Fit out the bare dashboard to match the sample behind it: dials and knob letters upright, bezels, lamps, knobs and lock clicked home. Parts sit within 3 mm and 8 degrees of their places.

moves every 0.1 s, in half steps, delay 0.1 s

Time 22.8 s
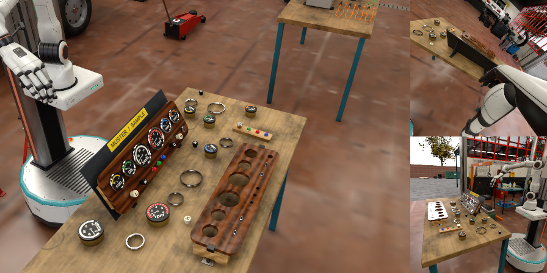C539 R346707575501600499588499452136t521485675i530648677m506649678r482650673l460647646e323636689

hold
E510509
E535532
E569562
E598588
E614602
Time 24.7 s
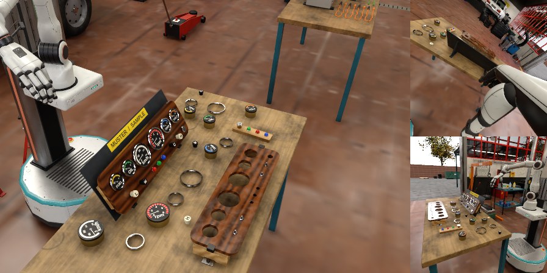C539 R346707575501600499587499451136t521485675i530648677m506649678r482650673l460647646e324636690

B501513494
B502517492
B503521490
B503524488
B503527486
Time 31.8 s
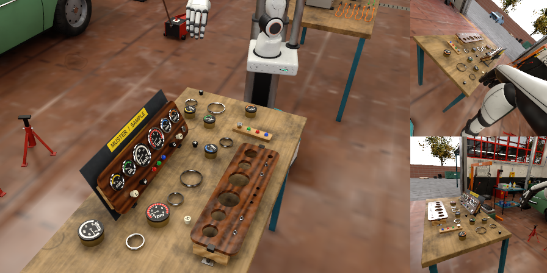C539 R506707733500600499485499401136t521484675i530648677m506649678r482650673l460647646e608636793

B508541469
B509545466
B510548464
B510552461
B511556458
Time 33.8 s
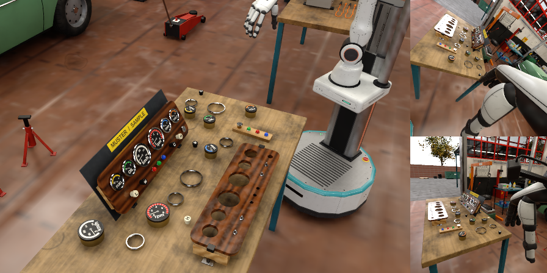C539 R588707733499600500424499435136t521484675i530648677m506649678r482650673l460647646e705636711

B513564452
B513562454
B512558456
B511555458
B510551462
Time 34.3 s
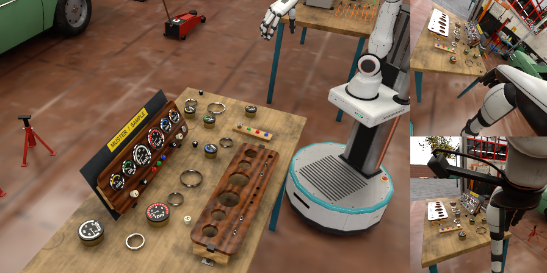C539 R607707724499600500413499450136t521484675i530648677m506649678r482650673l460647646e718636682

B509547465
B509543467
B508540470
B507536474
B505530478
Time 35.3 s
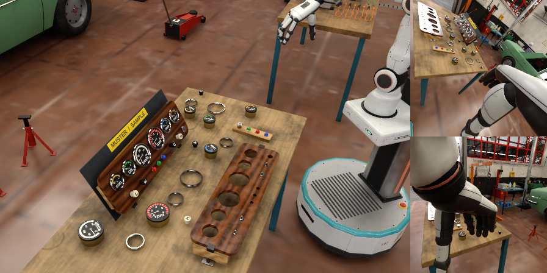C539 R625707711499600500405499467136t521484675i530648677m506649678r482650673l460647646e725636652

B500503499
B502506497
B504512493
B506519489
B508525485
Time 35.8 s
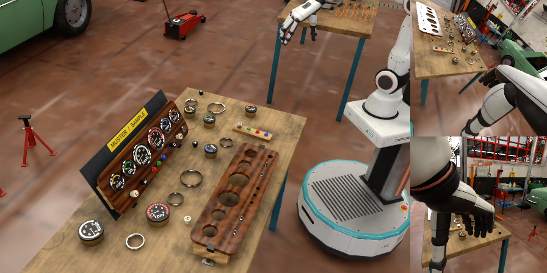C539 R626707709499600500405499469136t521484675i530648677m506649678r482650673l460647646e725636646

B511529482
B513535478
B514540475
B516545472
B518549470
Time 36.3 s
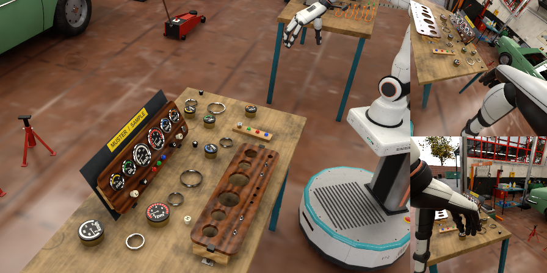C539 R630707698499600500403499477136t521484675i530648677m506649678r482650673l460647646e724636626

B520553467
B520556465
B521559463
B523563461
B525565459
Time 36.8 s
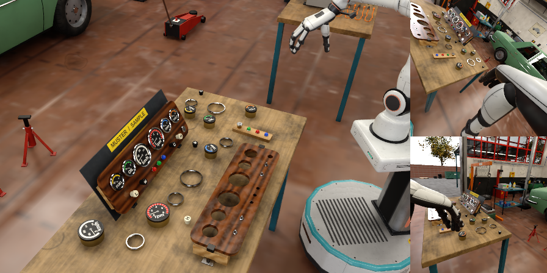C539 R635707680499600500400499490136t521484675i530648677m506649678r482650673l460647646e718636595

B525565459
B525566459
B525567458
B525568458
B524565459
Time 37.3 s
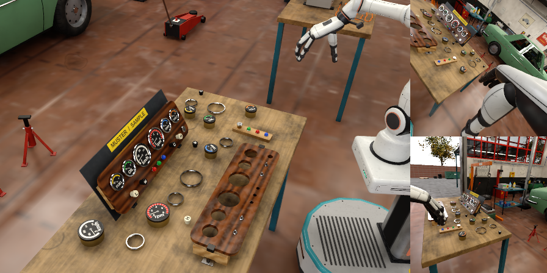C539 R637707656499600500400499506136t521484675i530648677m506649678r482650673l460647646e705636560

B524565459
B524564460
B523562462
B521558464
B521556465
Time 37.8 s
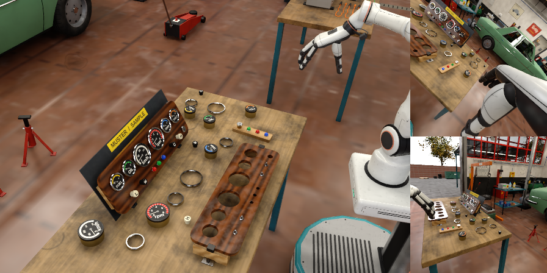C539 R636707635499600501402499522136t521484675i530648677m506649678r482650673l460647646e689636529

B519551468
B517548470
B515543473
B514538476
B512533479
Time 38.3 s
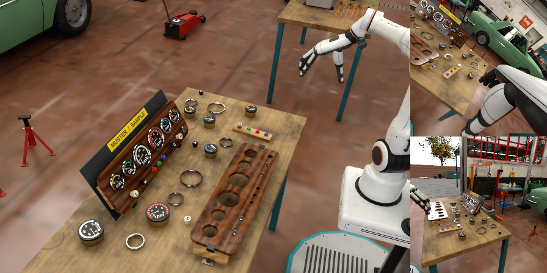C539 R633707618499600501406499533136t521484675i530648677m506649678r482650673l460647646e674636508

B510528483
B508522486
B505516490
B503510494
hold
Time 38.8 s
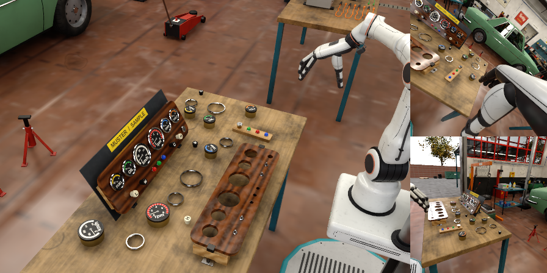C539 R630707611500600501407499538136t521484675i530648677m506649678r482650673l460647646e666636500

hold
hold
hold
hold
Rm500499500
Ri498500500m500483501r500491501l500499501
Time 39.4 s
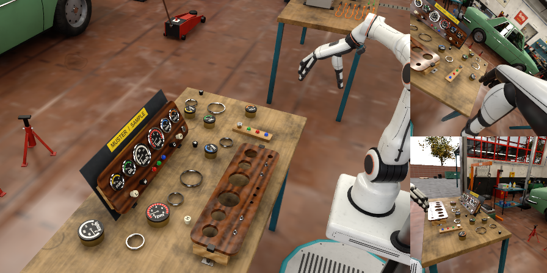C539 R630707611499600501408499538136t521484675i530648677m506649678r482650673l460647646e666636500

Ri495500500m500438481r500454496l502475509
Ri493500499m502419447r502414462l507431500
Ri494500499m503438436r503424433l510412463
Rm503475453r503460430l507440435
Rr501492460l502479442
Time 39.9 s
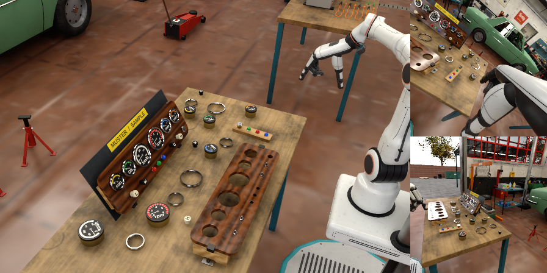C539 R630707611499600501408499538100t521484675i522648676m508564621r484559621l469562629e666636500

Rm501499491r501499486
Rm500500494r500500497l501500496
R500502498r500500498l501500497
R500512500r500500498e500514500
R500528500e500530500
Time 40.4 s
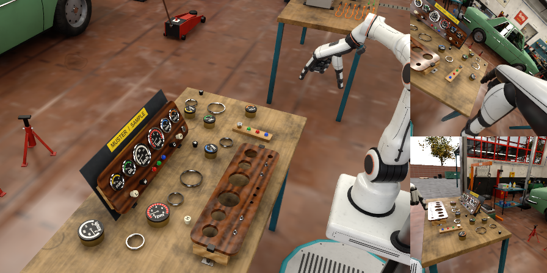C539 R630708611499600501408499538100t521484675i522648676m509562606r486557595l470555587e666637500

R500544498e500540500
R500550498e500540500
R500548500e500540500
R500540500e500540500
R500536498e500540498
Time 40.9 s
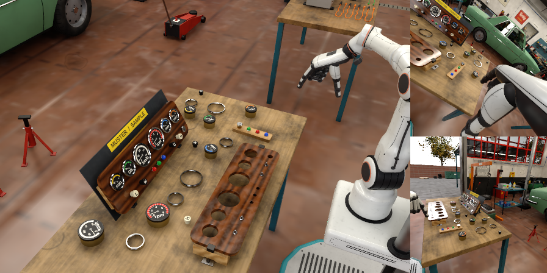C539 R630720611500600501408499538099t521484675i522648676m509562605r486557594l470555585e666648500

R500536498e500542498
R500526498e500542498
R500510500
hold
hold
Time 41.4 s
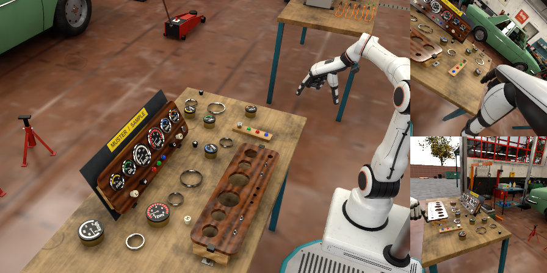C539 R630727611499600501408499538099t521484675i522648676m509562605r486557594l470555585e666655500

hold
hold
R500500498
R491502496500502500500t500504501i500489502
R469506491500510500500t500509501i500483502
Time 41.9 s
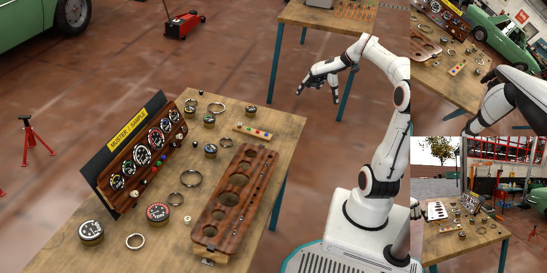C539 R630727611499600501408499539097t522485675i522646677m509562605r486557594l470555585e666655500

R443512486500518500500t500511501i500482501
R421516479502524500500t500513500i500487500
R406520475502528500500t500512500i500487500
R400520474502530501500t500513500i500486500
R402520475502530501500t500513500i500487496
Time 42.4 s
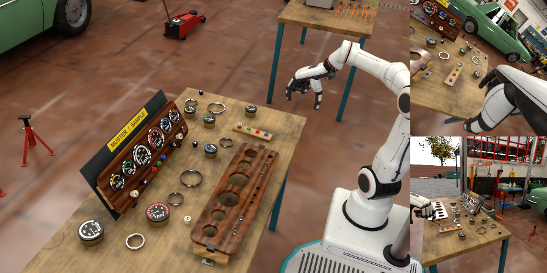C539 R608732605500600499419501559065t522505676i522619678m509562605r486557594l470555585e668656493

R406518476504528501500t500512500i500488489
R408518476505528503500t500511500i501488481
R411518478503528503500t500510496i502490483
R413518479502526501500t500510489i501496491
R413518477502526501500t501510482i501498497
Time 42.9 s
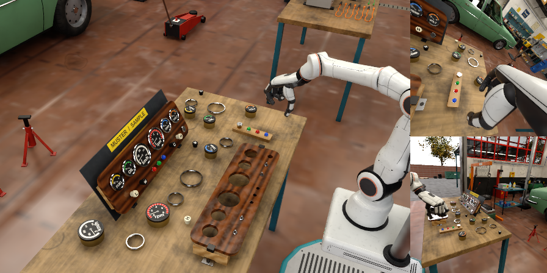C539 R584738599501600500439501579037t522523673i524600657m509562605r486557594l470555585e669656496

R413520477502526501500
R411520478502526501500t500504490
R406520476500528502500t501504495i500499500
R402520475500530502500t500502501i500497499
R400522476502530501500t500499501i499500500
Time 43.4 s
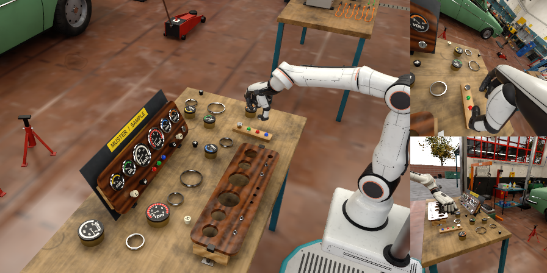C539 R558744593501600500462501592027t523532656i524599656m509562605r486557594l470555585e657656506

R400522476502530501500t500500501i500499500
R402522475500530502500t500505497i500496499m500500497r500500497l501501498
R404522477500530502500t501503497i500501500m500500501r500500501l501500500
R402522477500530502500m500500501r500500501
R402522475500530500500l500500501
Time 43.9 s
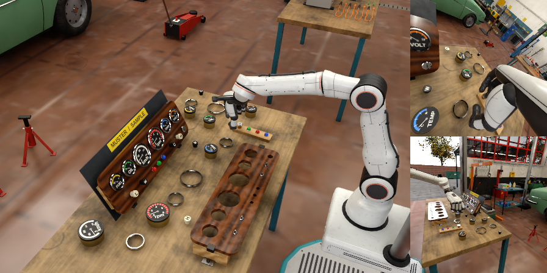C539 R531750586500600500491500600024t524535655i524598656m509562605r486557594l470555584e632664514

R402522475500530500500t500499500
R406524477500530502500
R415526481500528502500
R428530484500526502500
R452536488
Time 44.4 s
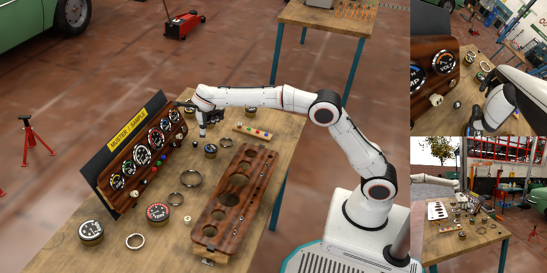C539 R506757580500600501520499598026t524534655i524600656m509562606r486557594l470556585e603684518

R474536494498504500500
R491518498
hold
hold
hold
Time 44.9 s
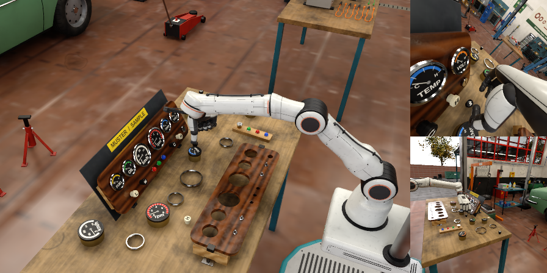C539 R502762579501600500522500598026t524534655i524600656m509562606r486557594l470556585e599689518

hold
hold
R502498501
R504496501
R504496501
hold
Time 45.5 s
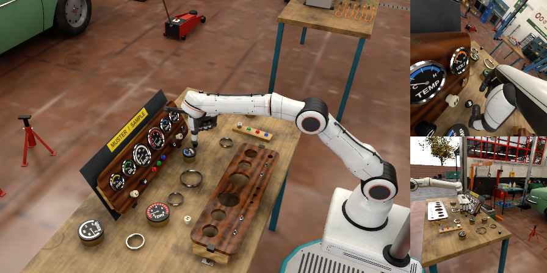C539 R502762579500600500522500598026t524534655i524600656m509562606r486557594l470556585e600689518

hold
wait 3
R502494500500492500500
R502488500500484500500
R502480501500476502500
R502478501500470502500
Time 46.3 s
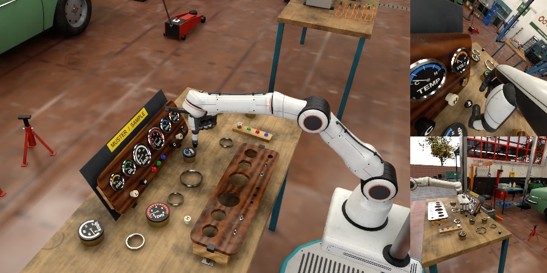C539 R502760579501600500513500599026t524534655i524600656m509562606r486557594l470556585e603685518

R504476499500468500500
R502476500500468500500
R502476501499470502500
R502476501499470502500
R502474500500468502500
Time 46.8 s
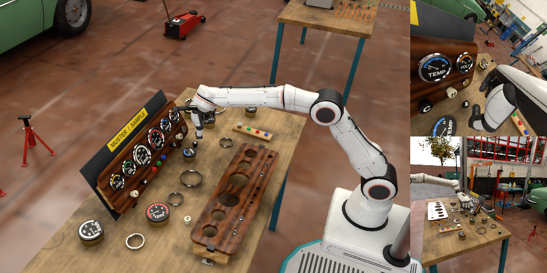C539 R502755579501600500483500599026t524534655i524600656m509562606r486557594l470556585e612676517

R502476500500470502500
R504482501498478500500
R504488501498486500500
R502494500500492502500
hold
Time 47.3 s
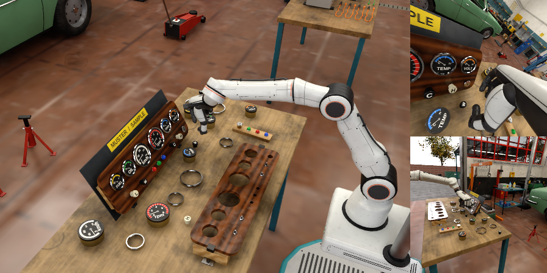C539 R502750579501600500462500593026t524534655i524600656m509562606r486557594l470556585e617673517

hold
hold
hold
hold
B500497500
B501490500
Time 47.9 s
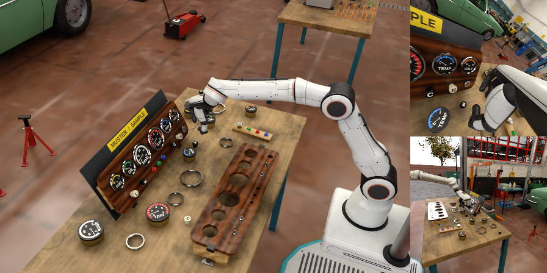C539 R502750579500600500462500592026t524534655i524600656m509562606r486557594l470556585e617672517

B503479500
R503498503 B505467500
B506457500
B506450500
B507443500
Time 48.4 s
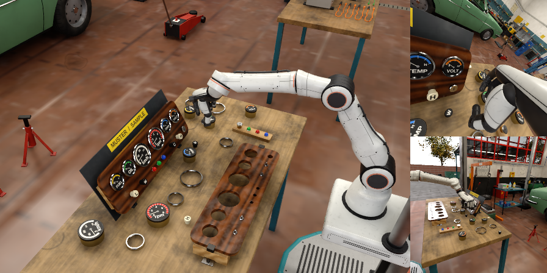C539 R507750598500600501462500592026t524534655i524600656m509562606r486557594l470556585e622672536

B508439500
B508437500
B508436500
B508438500
B508441501
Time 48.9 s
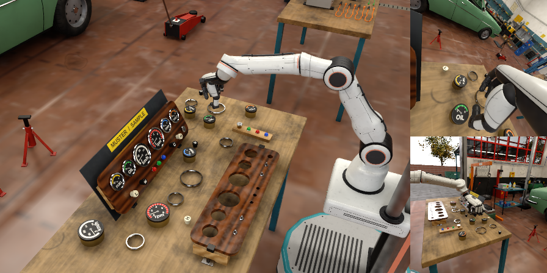C539 R517750632500600500462500592026t524534655i524600656m509562606r486557594l470556585e631672570

B507448500
B506455500
B505464500
B503474500
B502485500
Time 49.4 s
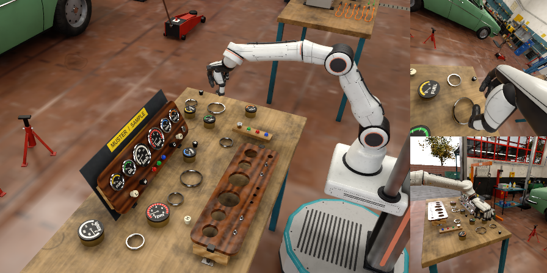C539 R523750654500600500461500592026t524534655i524600656m509562606r486557594l470556585e637672592

hold
hold
R502498498
hold
hold
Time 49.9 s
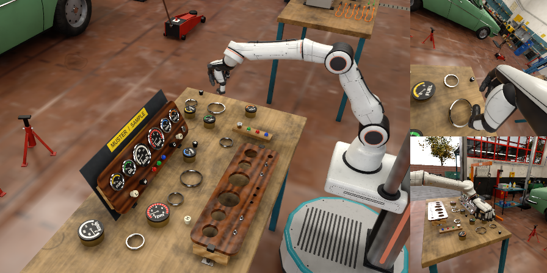C539 R523750655500600500462500592026t524534655i524600656m509562606r486557594l470556585e637672593

hold
R497502513500492500500
R491508525500482500500
R488514538498474500500
R486516546498468502500
R485516551500466502500
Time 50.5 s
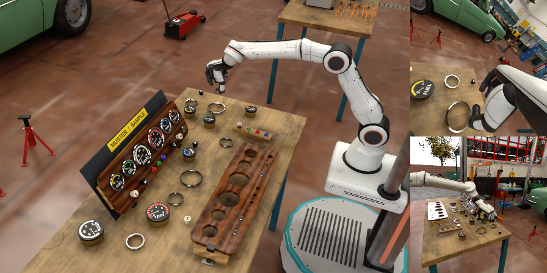C539 R520752661501600500448500585026t524534655i524600656m509562606r486557594l470556585e636675598

R483516549500468502500
R483516549498468502500
R483518551498466502500
R483516551501466504500
R483514551501466504500
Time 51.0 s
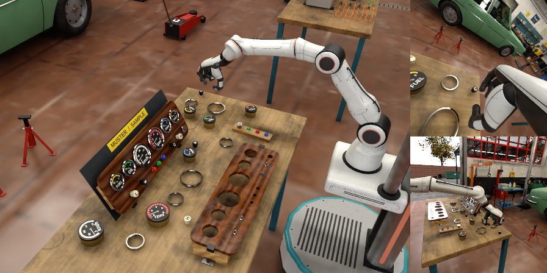C539 R515758674502600500423501564026t524534655i524600656m509562606r486557594l470556585e632682608

R483516551499466504500
R485516549499470504500
R488512538499476504500
R491506525499482504500
R497502513
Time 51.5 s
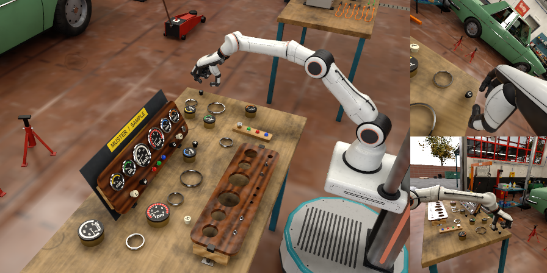C539 R510762686501600500408501540026t524534655i524600656m509562606r486557594l470556585e627695619

R501498504500498502500
hold
hold
hold
hold
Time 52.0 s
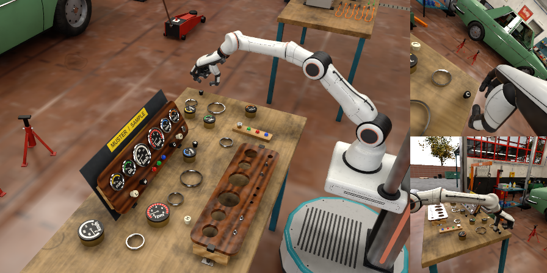C539 R510762687500600500407500538026t524534655i524600656m509562606r486557594l470556585e627695619

hold
hold
hold
R500498498
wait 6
R490512494
R477528489
R475542487
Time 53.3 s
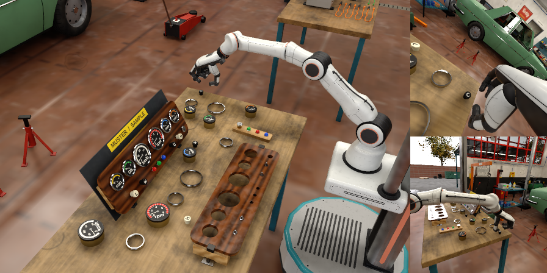C539 R508764687500600500407500538026t524534655i524600656m509562606r486557594l470556585e625698619

R484544491
R493538495
R500528500
R502522500
R502522500
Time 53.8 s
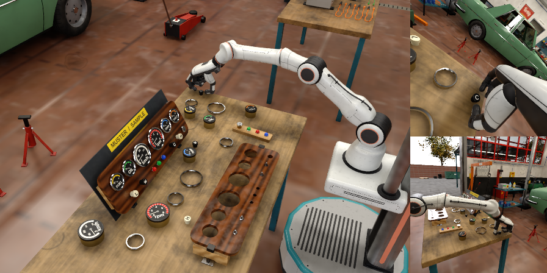C539 R504775685500600500407500538026t524534655i524600656m509562606r486557594l470556585e623701620

hold
R503512497
Ri500501502
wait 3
Ri499502503
hold
hold
R503504497t500506500i500496501
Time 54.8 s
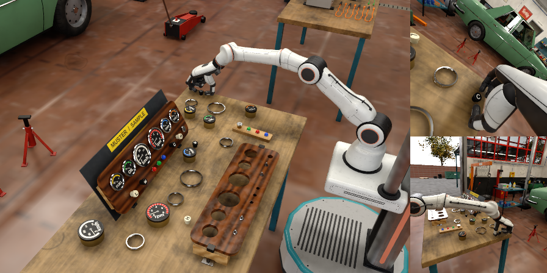C539 R504776685499600501408498538025t523533655i524598656m509562606r486557594l470556585e623701620

R503496497t501506500
R504492499t500502500i500499500
R504486501500500498500t501507498i501493497m500500497r500500498l500500498
Rt501515495i502486494m500499495r500500496l501500496
Rt502518494i503483493r500500496l501501496
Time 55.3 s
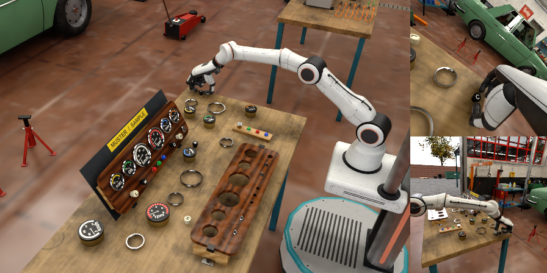C539 R504774686500600500408500538015t524541654i525592655m509562604r486557593l469556584e623701620

R502498500t499495501i499503502m500500503r500500502l501500502
Rt499488504i498511505m500500503r500500503l500500503
Ri498511505m500500503
Rt500496502m500501501r500500501l500500501
Rt500506500i500497500
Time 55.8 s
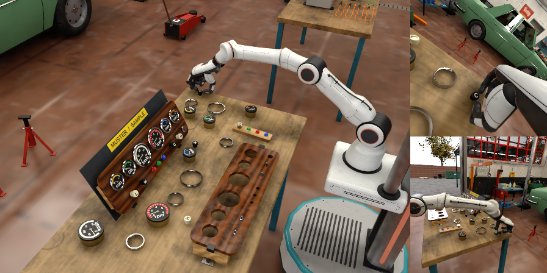C539 R504774686500600500408500538016t524539654i524593656m509561604r486557593l470556584e623701620

Rt500510500i500495500
Rt500507500
Rt501502500i501495500
Ri501495500
Rt501500500i500495500
